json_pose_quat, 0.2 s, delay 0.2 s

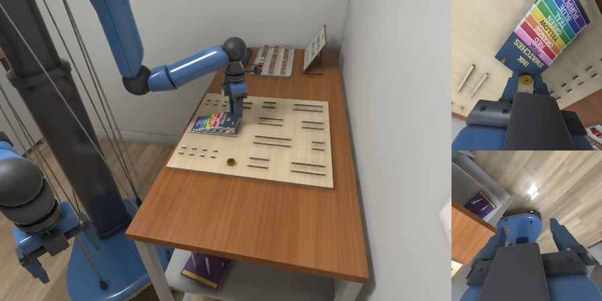R 474 -166 90, 0 0 -100, 0 -100 0, 94. L 275 475 61, 0 0 -100, -93 37 0, 34. Base. Camera 940 -117 626, -60 48 -64, 66 75 -5
{"right": {"position": [0.474, -0.166, 0.090], "rotation": [0.000, 1.000, 0.000, 0.000], "gripper": 0.094}, "left": {"position": [0.275, 0.475, 0.061], "rotation": [0.001, 0.560, -0.829, 0.000], "gripper": 0.034}, "base": [0.000, 0.000, 0.000]}

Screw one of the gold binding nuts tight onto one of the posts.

{"left": {"rotation": [0.001, 0.784, -0.620, 0.000]}}
